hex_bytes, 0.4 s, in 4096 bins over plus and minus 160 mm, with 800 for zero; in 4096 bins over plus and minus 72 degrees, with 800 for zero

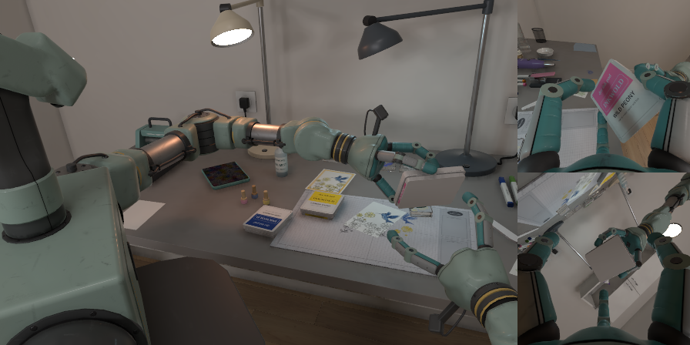R 264 404 554, -5 1 100, -44 -90 -1, 136, tips 0 -77 146, 65 38 147, -65 38 147. L 284 348 663, 83 17 -53, -34 -60 -72, 75, tips 0 57 146, 20 -12 142, -46 -30 146. Camera 1309, -4 43 90, 100 8 0

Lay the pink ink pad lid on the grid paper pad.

7CB7448757F57E59EE0B08008008008008008008008008007FB7FB7F580080080094C800800800800800800800800800
